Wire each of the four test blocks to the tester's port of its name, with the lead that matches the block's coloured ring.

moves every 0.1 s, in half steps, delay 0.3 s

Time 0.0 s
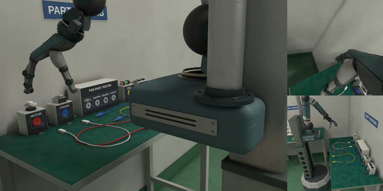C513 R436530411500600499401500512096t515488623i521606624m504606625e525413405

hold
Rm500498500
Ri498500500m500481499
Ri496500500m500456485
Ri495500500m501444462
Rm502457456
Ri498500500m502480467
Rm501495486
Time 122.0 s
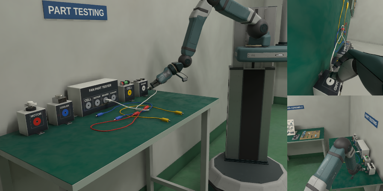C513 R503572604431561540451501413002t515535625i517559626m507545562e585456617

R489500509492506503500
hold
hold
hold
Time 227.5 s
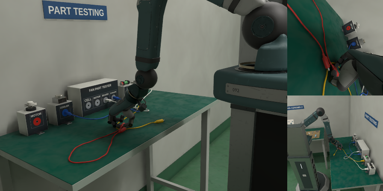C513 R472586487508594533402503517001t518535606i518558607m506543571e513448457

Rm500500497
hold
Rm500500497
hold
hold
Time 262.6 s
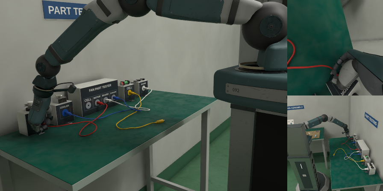C513 R404577473491575565456556430000t518538608i519552609m507543574e491475439

Ri505480484m500500497
Rm500500497
Rm500500497
Rm500500497
Rm500500497
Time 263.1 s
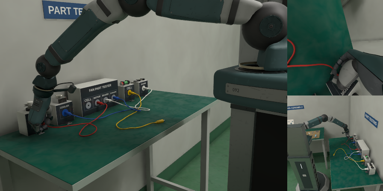C513 R404577473491575565456556430000t518538607i519551608m507543570e491475439

Rm500500497
Rm500500497
R497498503
R494498506m500501498
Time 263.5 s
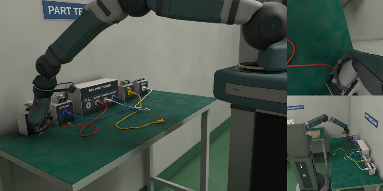C513 R404577473491575565456556430000t518538607i519551608m507544566e491475439

R493496507
R492496509
R489496509
R487496510
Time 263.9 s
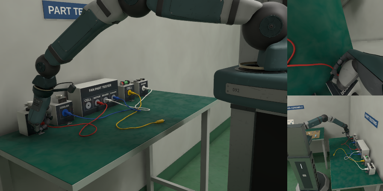C513 R404577473491575565456556430000t518538607i519551608m507544564e491476440

R483496511
R482498513
R480496511
R485496510t503521486
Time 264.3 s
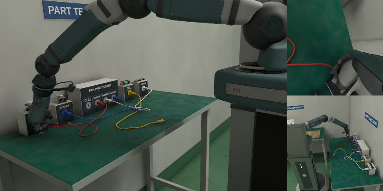C513 R404576474491575565456556430000t518538606i519551608m507545563e491477440

R487494513500502500500
R489496517
R489502517
R489504517
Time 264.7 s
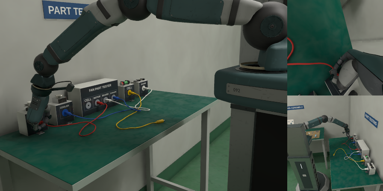C513 R402576474491575565456556430000t518539606i519551607m507545563e491478440

R486506514t502519488i504483488
R485504510t502516491i503485491
R482500507t501514493i502488493m500500501
R482498507t501512495i502490495m500500502
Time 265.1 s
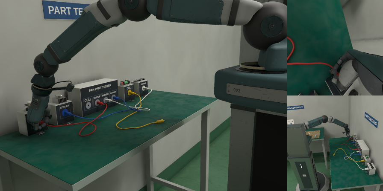C513 R403576475492575565456556430000t518539606i519551607m507545563e491479440

R483496509t500509496i501492496m500500503
R487496513t500506498i501495498m500499503
Rt500505498m499499504
hold
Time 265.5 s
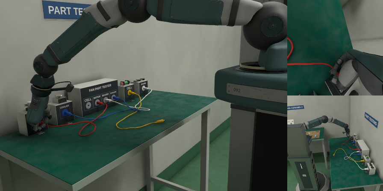C513 R402576474492576565456556430000t518538606i520551607m507544564e490479440

Ri499495499m500500503
hold
Rm500500502
R492500509t499502499i500498499
